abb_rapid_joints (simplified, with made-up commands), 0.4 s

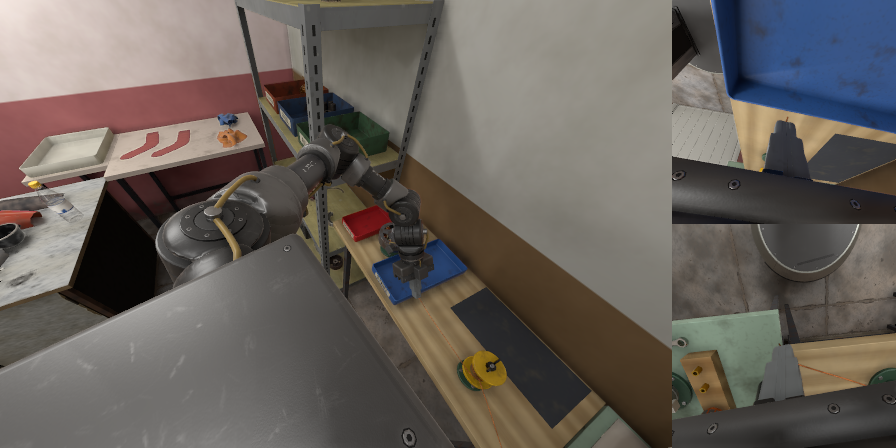R joints 87 25 -126 140 -65 -31 -160, 300 -208 910, 1 2 -100, 1 100 2, 0. L joints 79 41 -113 98 -39 8 44, 477 193 879, -7 -50 -87, 99 -17 2, 0. Torso joints 836. Base. Camera 96 69 1532, 38 57 -73, 83 -55 0
T_ROB_R: MoveAbsJ [86.7,24.8,-126.3,139.8,-64.6,-31.3,-160.4], v10, fine, tool0;
T_ROB_R: g_MoveTo 0.0;
T_ROB_L: MoveAbsJ [78.6,41.2,-113.4,97.5,-38.5,8.4,44.1], v10, fine, tool0;
T_ROB_L: g_MoveTo 0.0;
Set_torso [836.5];
Set_base [0.0,0.0,0.0];

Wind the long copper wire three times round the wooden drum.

T_ROB_R: MoveAbsJ [86.7,24.4,-126.9,140.0,-65.3,-30.6,-159.5], v20, fine, tool0;
T_ROB_R: g_MoveTo 0.1;
T_ROB_L: MoveAbsJ [78.8,41.5,-113.4,97.7,-38.7,8.3,44.0], v10, fine, tool0;
T_ROB_L: g_MoveTo 0.3;
